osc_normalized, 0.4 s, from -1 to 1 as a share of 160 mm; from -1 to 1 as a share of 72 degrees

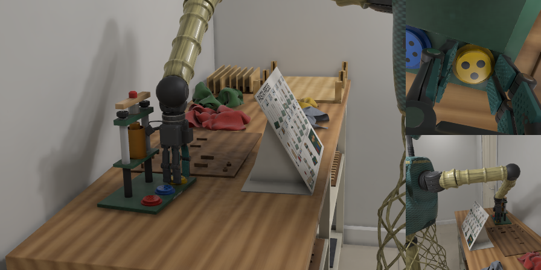R 683 -368 37, 0 0 -100, -74 -67 0, 48. Base. Camera 1359 1244 643, -41 -87 -27, -90 44 -4

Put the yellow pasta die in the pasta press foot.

[0.001, 0.002, 0.039, 0.000, 0.000, 0.000, 0.14, 0.000, 0.000, 0.000]
